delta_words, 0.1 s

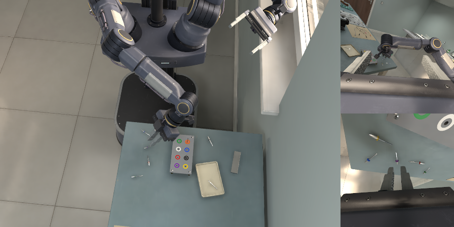R -42 1350 690, -55 80 -24, 40 1 -92, 14. L 280 1078 962, -74 7 -67, -63 -41 66, 110. Camera 1396, 2 86 51, 100 -2 0

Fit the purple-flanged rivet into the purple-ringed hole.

R down 8 cw 1 L right 0 tipaway 0
